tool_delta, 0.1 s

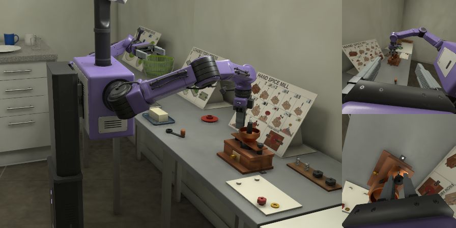R 308 649 1800, 0 100 0, 38 0 92, 25. L -65 440 2166, 63 7 -77, -78 7 -63, 94. Base. Camera 784, 1 32 95, 100 -3 0

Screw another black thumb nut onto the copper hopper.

R504500506500500500494 L500500500 B500500500
